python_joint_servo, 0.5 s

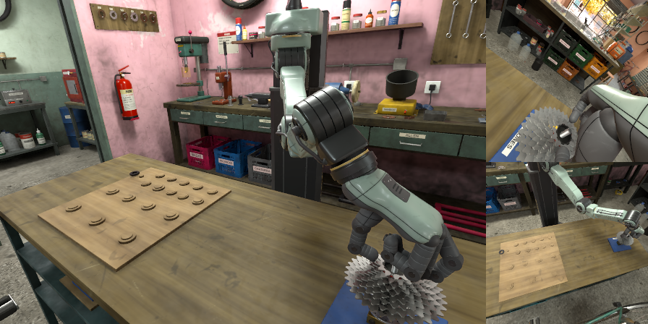R joints -16 60 56 29 -91 -51, 779 312 135, 6 0 -100, 30 95 2, 29, tips 22 23 129, 22 89 130, 8 52 83, -13 50 73. Torso joints 525. Base. Camera 1150 226 450, -86 -36 -37, -37 93 -5
arm.servo_j([-0.276, 1.045, 0.977, 0.515, -1.580, -0.889])
arm.gripper.move(0.029)
arm.move_thumb(0.022, 0.023, 0.129)
arm.move_index(0.022, 0.089, 0.130)
arm.move_middle(0.008, 0.052, 0.083)
arm.move_ring(-0.013, 0.050, 0.073)
torso.move(0.525)
base.move(0.000, 0.000, 0.000)

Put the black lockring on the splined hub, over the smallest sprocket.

arm.servo_j([-0.188, 0.983, 1.206, 0.536, -1.738, -0.821])
arm.move_index(0.022, 0.090, 0.130)
arm.move_middle(0.008, 0.052, 0.088)
arm.move_ring(-0.013, 0.049, 0.079)
